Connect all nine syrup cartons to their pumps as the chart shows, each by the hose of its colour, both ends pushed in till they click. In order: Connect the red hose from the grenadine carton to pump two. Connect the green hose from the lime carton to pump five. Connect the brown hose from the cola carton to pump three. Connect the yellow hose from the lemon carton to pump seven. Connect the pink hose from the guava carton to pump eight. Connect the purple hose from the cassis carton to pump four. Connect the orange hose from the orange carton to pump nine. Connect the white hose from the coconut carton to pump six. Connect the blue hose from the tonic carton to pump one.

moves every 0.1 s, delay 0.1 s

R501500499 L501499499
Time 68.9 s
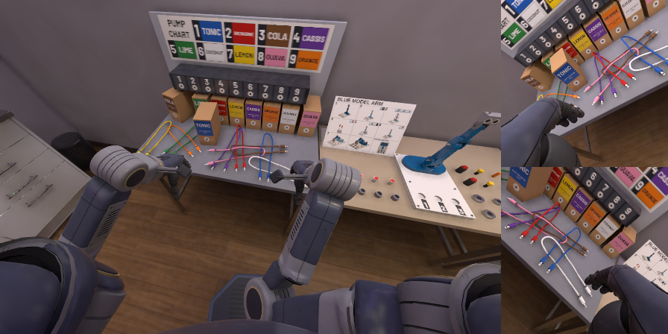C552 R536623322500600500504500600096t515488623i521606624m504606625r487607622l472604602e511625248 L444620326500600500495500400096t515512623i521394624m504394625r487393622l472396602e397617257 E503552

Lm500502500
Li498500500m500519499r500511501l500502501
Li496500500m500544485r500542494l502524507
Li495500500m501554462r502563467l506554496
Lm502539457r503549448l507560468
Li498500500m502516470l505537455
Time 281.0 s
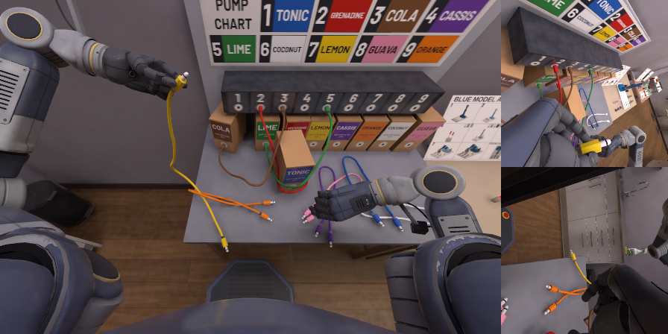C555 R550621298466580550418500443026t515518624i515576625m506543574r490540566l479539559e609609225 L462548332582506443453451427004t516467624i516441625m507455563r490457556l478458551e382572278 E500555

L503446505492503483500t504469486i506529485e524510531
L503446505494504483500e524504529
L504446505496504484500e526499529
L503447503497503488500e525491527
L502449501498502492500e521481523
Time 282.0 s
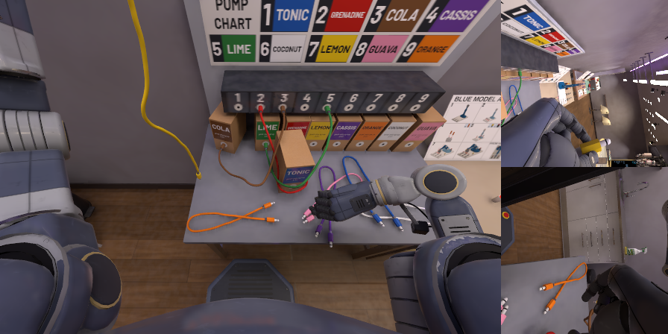C555 R550620298466580550418500443026t515518624i515576625m506543574r490540566l479539559e609609225 L464489336572469438431463438004t517467624i516441625m507455563r490457556l478458551e403557302 E500555

L502462497
L501479497
R500499499 Lt503473488i505527487
Lt502480493i503519492m500499499
Lt501487496i502513495l500500499
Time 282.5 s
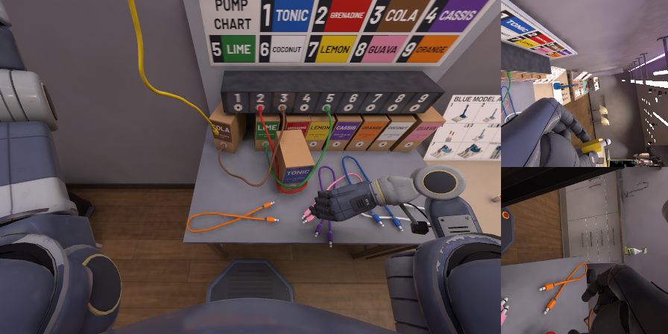C555 R550621298466580550418500443026t515518624i515576625m506543574r490540566l479539559e609609225 L464474335572469438431463438004t517467624i516441625m507455563r490457556l478458551e408543303 E500555

hold
hold
hold
L500500497
hold
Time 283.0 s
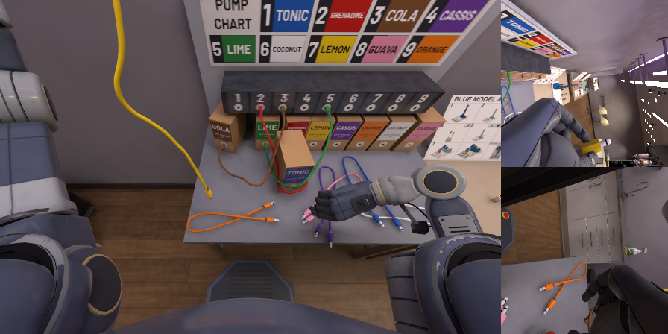C555 R550621298466580550418500443026t515518624i515576625m506543574r490540566l479539559e609609225 L464474335572468438431463438005t516468624i516441625m507454562r490457556l478458550e408544303 E500555

hold
hold
hold
hold
hold
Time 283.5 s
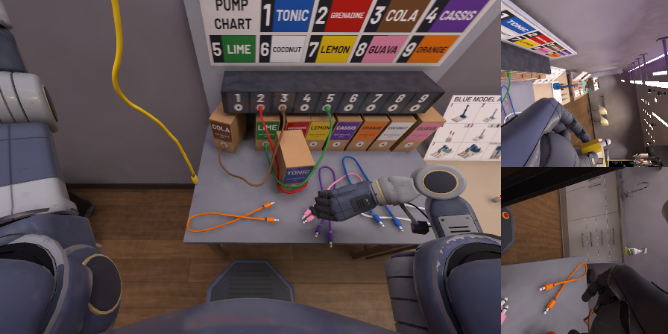C555 R550621298466580550418500443026t515518624i515576625m506543574r490540566l479539559e609609225 L464474335572468438431463438005t516468624i516441625m507454562r490457556l478458550e408544303 E500555

hold
hold
hold
hold
hold
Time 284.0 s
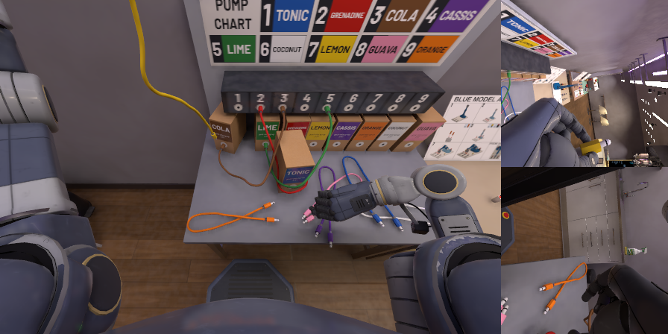C555 R550621298466580550418500443026t515518624i515576625m506543574r490540566l479539559e609609225 L464474335572468438431463438005t516468624i516441625m507454562r490457556l478458550e408544303 E500555

hold
hold
hold
hold
hold
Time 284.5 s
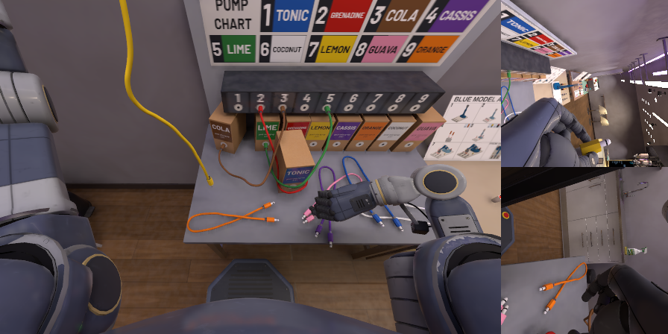C555 R550621298466580550418500443026t515518624i515576625m506543574r490540566l479539559e609609225 L464474335572468438431463438005t516468624i516441625m507454562r490457556l478458550e408544303 E500555

hold
hold
hold
hold
hold
